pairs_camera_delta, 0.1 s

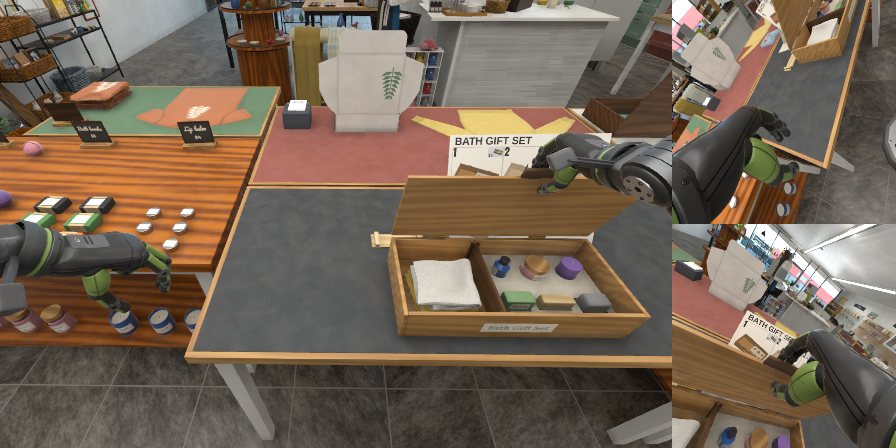R 384 -86 575, 1 37 93, 15 -92 37, 28, tips 15 25 125, 23 68 126, 6 69 126, -10 40 66, -22 39 60. L -303 110 485, 1 73 69, -70 49 -52, 41, tips 15 -19 124, 24 -75 126, 7 -74 125, -10 -40 66, -21 -39 60. Base. Head 0 43. Camera 639, 0 -73 -68

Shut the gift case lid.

R: position x=+1 y=+41 z=-18 rotation rx=+3.9 ry=+0.8 rz=+2.8 grip=-1 thumb thumb_x=+0 thumb_y=+0 thumb_z=-1 index index_x=+0 index_y=+0 index_z=+0 middle middle_x=+0 middle_y=+0 middle_z=+0 ring ring_x=+0 ring_y=+0 ring_z=+0 little little_x=+0 little_y=+0 little_z=+0 | L: position x=+0 y=+0 z=+0 grip=-1 thumb thumb_x=+0 thumb_y=+0 thumb_z=+0 middle middle_x=+0 middle_y=+0 middle_z=+0 ring ring_x=+0 ring_y=+0 ring_z=+0 little little_x=+0 little_y=+0 little_z=+0 | base forward=+0 left=+0 turn_left=+0.0
